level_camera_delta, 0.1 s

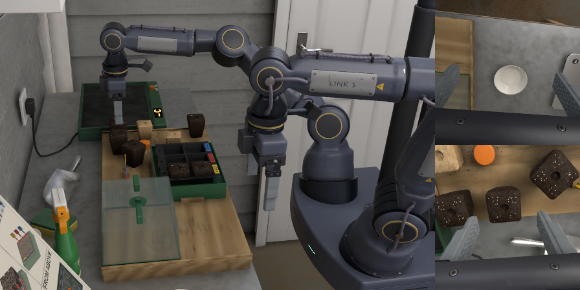R -256 658 1377, 1 100 0, 18 -1 -98, 68. L 100 534 834, 0 100 0, 20 0 -98, 110. Camera 822, 2 48 88, 100 -4 0

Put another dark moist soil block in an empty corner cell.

R493500504501500501500 L500500500
